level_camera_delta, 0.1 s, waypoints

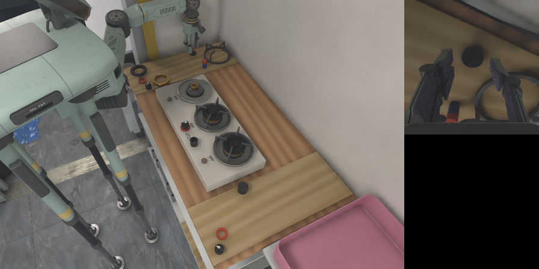R -60 902 1302, -1 100 0, 67 1 74, 50. Base. Camera 1763, -1 79 61, 100 1 0

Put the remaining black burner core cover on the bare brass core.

R503523499 B500500499
